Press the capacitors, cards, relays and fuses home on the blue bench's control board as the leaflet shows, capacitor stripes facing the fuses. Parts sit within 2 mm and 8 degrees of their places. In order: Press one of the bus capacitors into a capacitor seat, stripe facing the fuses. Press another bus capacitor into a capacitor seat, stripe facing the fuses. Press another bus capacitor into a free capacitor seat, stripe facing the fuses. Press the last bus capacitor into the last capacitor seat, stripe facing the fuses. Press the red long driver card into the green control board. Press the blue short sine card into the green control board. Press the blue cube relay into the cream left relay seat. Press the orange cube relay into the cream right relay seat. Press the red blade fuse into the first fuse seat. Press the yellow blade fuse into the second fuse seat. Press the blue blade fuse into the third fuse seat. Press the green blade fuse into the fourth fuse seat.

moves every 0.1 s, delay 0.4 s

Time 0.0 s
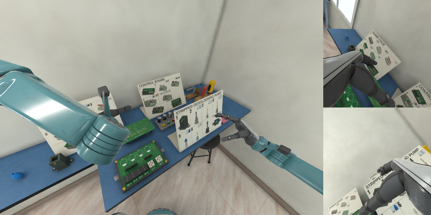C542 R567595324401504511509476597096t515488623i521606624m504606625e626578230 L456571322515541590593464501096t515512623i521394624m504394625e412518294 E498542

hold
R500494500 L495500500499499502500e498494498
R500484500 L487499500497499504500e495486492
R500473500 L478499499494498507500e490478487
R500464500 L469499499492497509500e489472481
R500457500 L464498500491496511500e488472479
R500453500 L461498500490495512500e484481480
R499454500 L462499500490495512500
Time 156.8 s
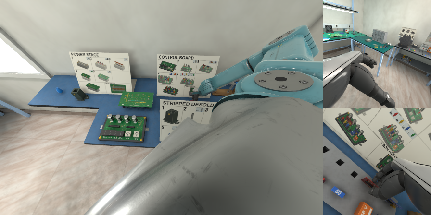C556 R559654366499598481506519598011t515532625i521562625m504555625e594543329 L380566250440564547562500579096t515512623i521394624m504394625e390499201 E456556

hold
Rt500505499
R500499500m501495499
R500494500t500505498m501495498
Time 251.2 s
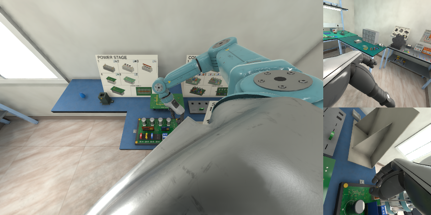C556 R524639325498599483578491438012t516533624i521560625m504560626e558556345 L380566250440564548562500578096t515512623i521394624m504394625e390499201 E456556

R549507528497523503500
R549508528497524503500
R546510526498524504500
R543513524499524504500
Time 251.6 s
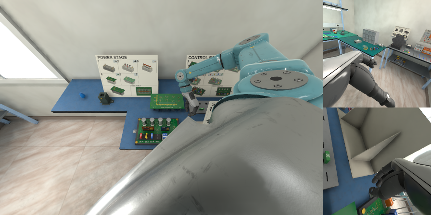C556 R545641337488597480553489416012t516533624i521560625m504560626e577550339 L380566250440564548562500579096t515512623i521394624m504394625e390499201 E456556

R533517519500520503500
R519521511500513501500
R508518505500507500500e486516502
hold
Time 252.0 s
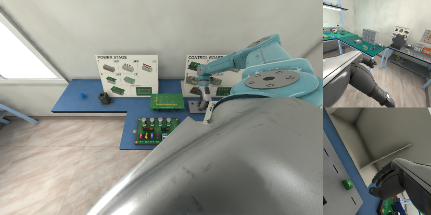C556 R565645348475595482521487403012t516533624i521560625m504560626e584550335 L380566250440564548562500579096t515512623i521394624m504394625e390499201 E456556

hold
R501500499
hold
hold
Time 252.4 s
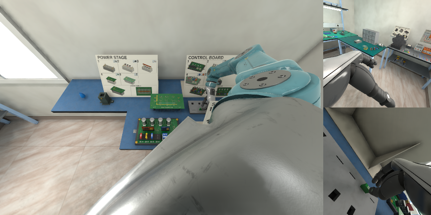C556 R572652353471595487503487401012t516533624i521560625m504560626e580558336 L380566250440564547562500579096t515512623i521394624m504394625e390499201 E456556

R500506501500499500500t500498500i500502500m500502499
R500512501500498500500
R500514500m500502500
R500513500
R500508500
